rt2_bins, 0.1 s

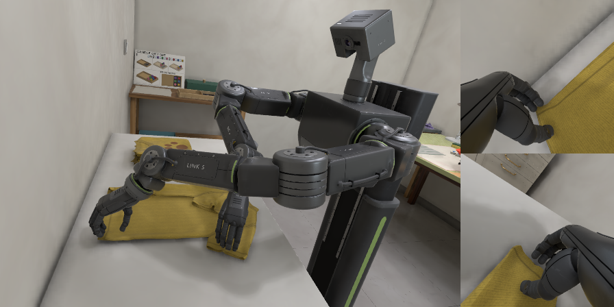R 412 188 27, 1 2 -100, 41 91 2, 34, tips 12 16 105, 18 62 105, 3 63 105, -10 63 102, -23 65 92. L 696 131 32, 2 0 -100, -100 0 -2, 29, tips 13 -19 105, 18 -60 105, 3 -61 106, -11 -61 103, -23 -62 92. Base. Camera 620 701 472, -28 -89 -37, -96 24 15

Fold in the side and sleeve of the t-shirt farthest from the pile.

0 128 127 126 128 128 128 148 128 128 128 128 128 128 128 128 128 128 128 128 128 128 128 128 128 126 128 128 128 162 128 128 128 128 128 128 128 128 128 128 128 128 128 128 128 128 128 128
